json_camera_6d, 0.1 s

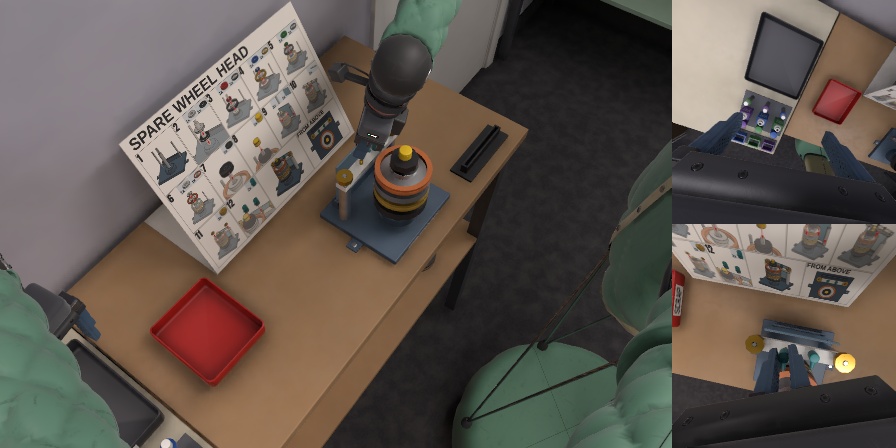R 44 -133 1115, -24 47 85, 23 -82 52, 14. L -324 173 744, 1 54 84, 47 -75 47, 110. Camera 1903, -1 -54 -84
{"right": {"position": [0.044, -0.133, 1.115], "rotation": [-0.942, -0.322, -0.091, 0.231, -0.823, 0.519], "gripper": 0.014}, "left": {"position": [-0.324, 0.173, 0.744], "rotation": [-0.881, -0.394, 0.262, 0.473, -0.747, 0.467], "gripper": 0.110}}

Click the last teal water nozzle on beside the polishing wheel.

{"right": {"position": [0.044, -0.128, 1.123], "rotation": [-0.922, -0.383, -0.051, 0.306, -0.806, 0.506], "gripper": 0.000}, "left": {"position": [-0.324, 0.174, 0.745], "rotation": [-0.881, -0.393, 0.262, 0.472, -0.747, 0.467], "gripper": 0.110}}
